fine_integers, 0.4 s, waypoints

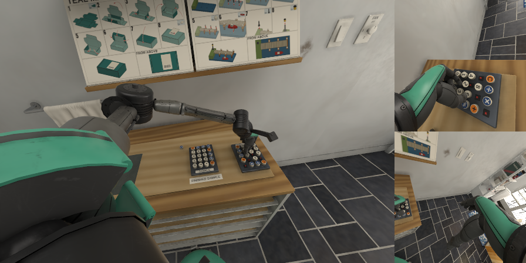R 480 -73 1281, 0 0 -100, 100 0 0, 96, tips 15 -12 123, 21 106 124, 4 106 125, -13 107 122, -28 104 102. L 555 202 803, -10 -1 -99, -99 -2 10, 13, tips 14 -27 124, 15 -67 126, 6 -43 74, -10 -40 66, -21 -39 60. Base. Head 43 34. Camera 127 60 1285, 52 56 -65, 67 -73 -10
48003,-7318,128098,22212,22203,35,9600,1493,-1202,12307,2112,10563,12424,394,10632,12533,-1255,10667,12163,-2815,10435,10223,55473,20169,80308,21818,-21441,-992,1269,1414,-2728,12426,1520,-6691,12557,632,-4304,7382,-960,-3993,6561,-2142,-3925,5955,0,0,0,7498,6008

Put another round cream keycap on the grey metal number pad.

48167,-7264,128066,22218,22216,-9,9600,1492,-1200,12307,2112,10562,12425,393,10631,12533,-1256,10665,12164,-2815,10434,10224,55523,20415,81907,21845,-21475,-988,1126,1590,-2801,12483,1420,-6491,12557,618,-4263,7333,-963,-3983,6559,-2144,-3943,5910,-14,-22,-2,7495,6006
